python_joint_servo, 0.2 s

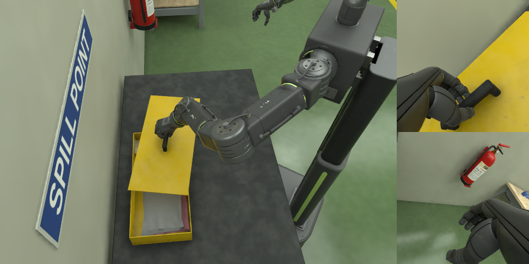R joints 101 90 -123 124 44 -50 62, 439 -379 222, 0 0 -100, 99 -15 0, 45, tips 12 10 105, 18 68 105, 3 68 106, -10 68 102, -23 70 91. L joints 81 75 -111 110 33 -53 88, 485 386 158, 0 -1 -100, -91 -42 0, 11, tips 13 -27 104, 20 -50 106, 5 -50 106, -9 -35 47, -18 -35 43. Torso joints 895. Base. Camera 18 960 1152, 30 -52 -80, -87 -50 1
right.servo_j([1.765, 1.564, -2.140, 2.164, 0.761, -0.867, 1.088])
right.gripper.move(0.045)
right.move_thumb(0.012, 0.010, 0.105)
right.move_index(0.018, 0.068, 0.105)
right.move_middle(0.003, 0.068, 0.106)
right.move_ring(-0.010, 0.068, 0.102)
right.move_little(-0.023, 0.070, 0.091)
left.servo_j([1.406, 1.303, -1.945, 1.927, 0.580, -0.924, 1.535])
left.gripper.move(0.011)
left.move_thumb(0.013, -0.027, 0.104)
left.move_index(0.020, -0.050, 0.106)
left.move_middle(0.005, -0.050, 0.106)
left.move_ring(-0.009, -0.035, 0.047)
left.move_little(-0.018, -0.035, 0.043)
torso.move(0.895)
base.move(0.000, 0.000, 0.000)

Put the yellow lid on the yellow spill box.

right.servo_j([1.765, 1.565, -2.141, 2.164, 0.761, -0.866, 1.088])
right.gripper.move(0.044)
right.move_ring(-0.011, 0.068, 0.102)
left.servo_j([1.385, 1.408, -1.932, 1.860, 0.606, -0.861, 1.508])
left.gripper.move(0.000)
left.move_thumb(0.015, -0.047, 0.096)
left.move_index(0.018, -0.039, 0.101)
left.move_middle(0.005, -0.039, 0.101)
left.move_ring(-0.009, -0.036, 0.047)
